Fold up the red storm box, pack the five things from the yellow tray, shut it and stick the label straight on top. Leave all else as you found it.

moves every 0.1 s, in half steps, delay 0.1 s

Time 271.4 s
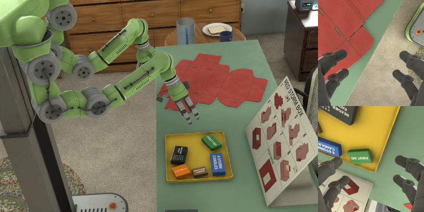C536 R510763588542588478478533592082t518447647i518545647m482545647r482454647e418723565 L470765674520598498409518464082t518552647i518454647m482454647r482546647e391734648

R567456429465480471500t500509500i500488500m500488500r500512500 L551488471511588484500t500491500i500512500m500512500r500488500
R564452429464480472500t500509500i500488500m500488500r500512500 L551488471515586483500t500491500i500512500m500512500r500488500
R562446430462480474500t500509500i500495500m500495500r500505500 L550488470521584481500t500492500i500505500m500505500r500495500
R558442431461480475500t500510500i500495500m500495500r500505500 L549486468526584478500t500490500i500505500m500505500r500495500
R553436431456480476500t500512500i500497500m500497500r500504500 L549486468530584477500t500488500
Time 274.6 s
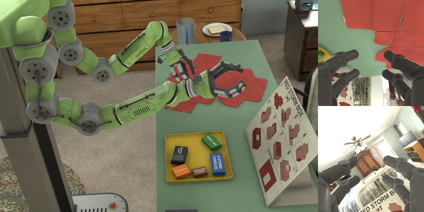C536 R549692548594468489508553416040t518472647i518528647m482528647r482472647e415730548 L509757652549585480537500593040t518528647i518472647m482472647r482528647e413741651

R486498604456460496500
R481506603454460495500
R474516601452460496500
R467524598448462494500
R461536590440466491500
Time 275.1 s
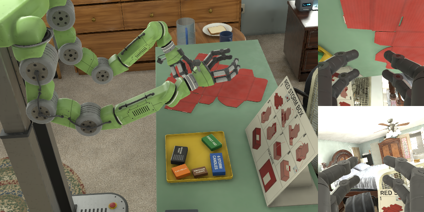C536 R545692575589468533539516410040t518472647i518528647m482528647r482472647e414730548 L509757652549585480537500593040t518528647i518472647m482472647r482528647e413741651

R458548583429470486500
R457562568419474484500
R460574553413478481500
R463584534409480479500
R465588517406482479500
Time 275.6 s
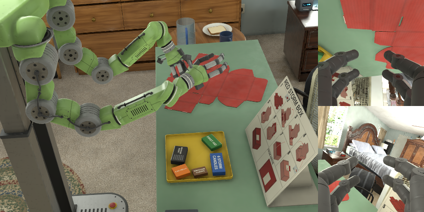C536 R535706596575492566557457430040t518472647i518528647m482528647r482472647e414731548 L509757652549585480537500593040t518528647i518472647m482472647r482528647e413741651

R470592497407482480500
R475592484408482482500
R474590467411484485500
R475586454412484487500
R477580440414484490500
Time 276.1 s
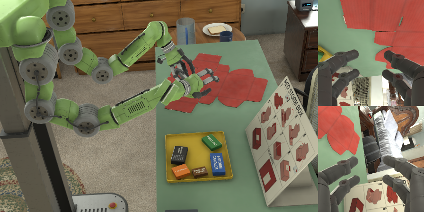C536 R528731594567536565551414495040t518472647i518528647m482528647r482472647e412731548 L509757652549585480537500593040t518528647i518472647m482472647r482528647e413741651

R477572430418484495500
R475562421422484497500
R476554415426486501500
R475544411428488505500
R471534409429488506500
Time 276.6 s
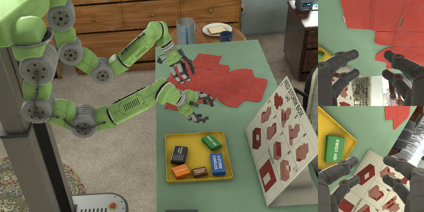C536 R522751575562570535542432560040t518472647i518528647m482528647r482472647e410731547 L509757652549585480537500593040t518528647i518472647m482472647r482528647e413741651

R466522406432488509500
R461514404434490513500
R461508404437492516500
R464504410442494517500
R476500443463498511500
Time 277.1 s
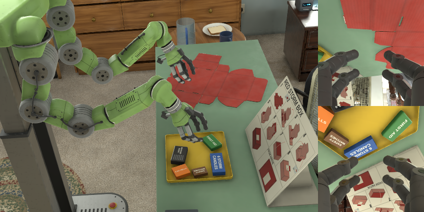C536 R513757549553585494538483591040t518472647i518528647m482528647r482472647e408731547 L509757652549585480537500593040t518528647i518472647m482472647r482528647e413741651

R489500479485500504500
hold
hold
hold
hold
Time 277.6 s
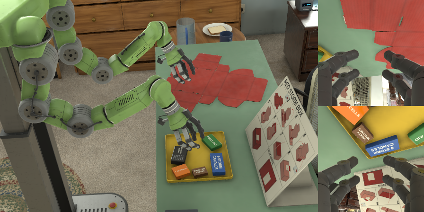C536 R510758541549585481537500593040t518472647i518528647m482528647r482472647e407731547 L509757652549585480537500593040t518528647i518472647m482472647r482528647e413741651

R500500500
R501500502
hold
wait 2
B500502500
B501508500
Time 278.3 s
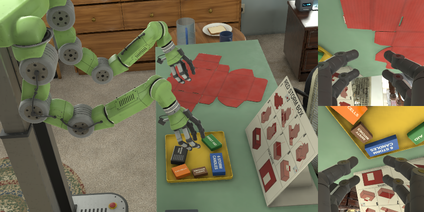C536 R511758542549585481537500593040t518472647i518528647m482528647r482472647e407731548 L509757652549585480537500593040t518528647i518472647m482472647r482528647e413741651

B502517500
B502526500
B503535500
B504543500
B505550500
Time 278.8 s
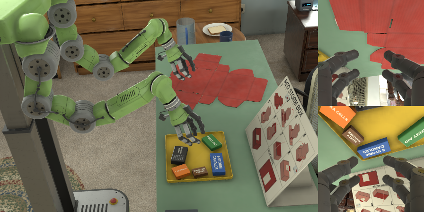C536 R511758551549585481537499593040t518472647i518528647m482528647r482472647e408731557 L510757661549585481537500593040t518528647i518472647m482472647r482528647e413741660

B505555500
B506559499
B506563499
B506565500
B506567500
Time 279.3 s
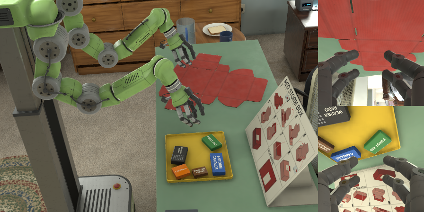C536 R514758579549585481537500593040t518472647i518528647m482528647r482472647e410731586 L512757690549585480537500593040t518528647i518472647m482472647r482528647e416741689

B506566500
B506564499
B506560500
B505556500
B505551500
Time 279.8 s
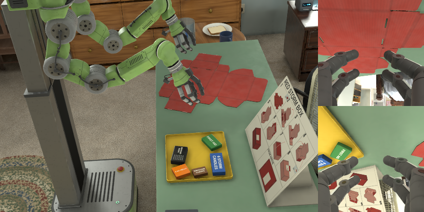C536 R516758614549585480537500593040t518472647i518528647m482528647r482472647e413731619 L515757724549585480537501593040t518528647i518472647m482472647r482528647e419741722

B504546499
B504538500
B503530500
B502521500
B501512500
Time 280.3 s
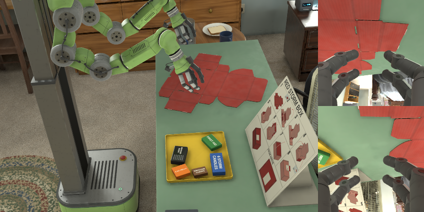C536 R518758636549585480537500593040t518472647i518528647m482528647r482472647e415731641 L517757746549585480537501593040t518528647i518472647m482472647r482528647e420741744

hold
hold
hold
hold
hold
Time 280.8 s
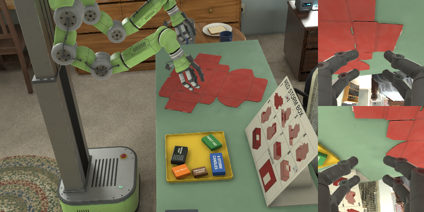C536 R518758638549585481537500593040t518472647i518528647m482528647r482472647e415731644 L517757748549585480537500593040t518528647i518472647m482472647r482528647e421741747

hold
R498502501 L498502501
R497514500e503514500 L497514500e503514500
R498528497e503530500 L498526497e503530500
R498532497e503536500 L499530498e503534500
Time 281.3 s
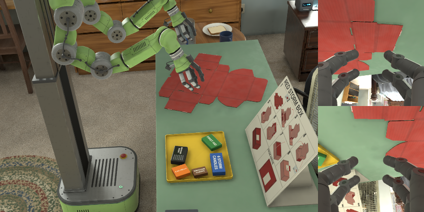C536 R518759639549585480537500593040t518472647i518528647m482528647r482472647e415732645 L517758749549585480537501593040t518528647i518472647m482472647r482528647e420742747

R499520498e503524500 L499520498e503524500
hold
hold
hold
hold
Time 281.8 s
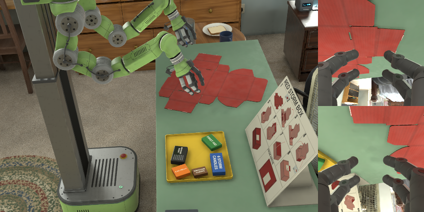C536 R518764638549585481537500593040t518472647i518528647m482528647r482472647e415737644 L517763749549585480537500593040t518528647i518472647m482472647r482528647e421747747

hold
R506540491 L544502504
R512580483 L587506509
R513602485 L611510511
R508594491 L610518509
